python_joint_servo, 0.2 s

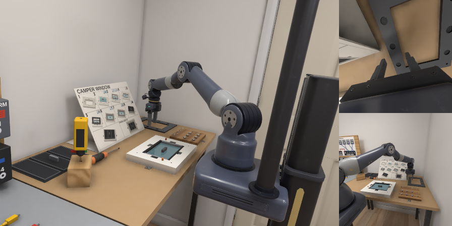R joints 35 76 30 0 75 -34, 603 -378 43, -1 0 -100, -2 -100 0, 54. Torso joints 532. Base. Camera -28 899 481, 37 -90 -25, -91 -40 11
arm.servo_j([0.606, 1.323, 0.518, -0.007, 1.306, -0.587])
arm.gripper.move(0.054)
torso.move(0.532)
base.move(0.000, 0.000, 0.000)

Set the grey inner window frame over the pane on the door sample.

arm.servo_j([0.606, 1.335, 0.516, -0.007, 1.295, -0.587])
